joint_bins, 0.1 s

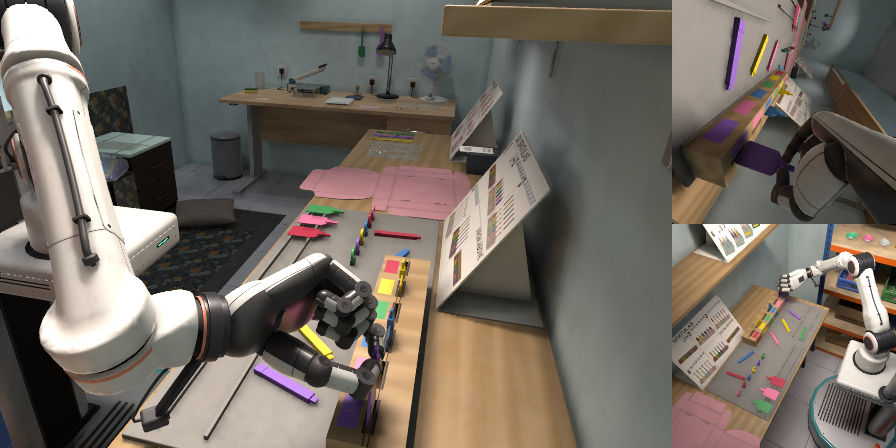R joints 45 42 88 -70 -92 4, 720 -291 953, 93 2 -36, 0 100 6, 1, tips 25 51 153, 26 81 156, 9 64 89, -14 60 79, -31 59 73. Torso joints 472. Base. Camera 743 -712 1315, -18 89 -42, 98 21 3

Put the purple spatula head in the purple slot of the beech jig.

128 129 128 128 128 127 0 128 128 128 128 128 128 128 128 128 128 128 128 128 128 128 128 128 128 128
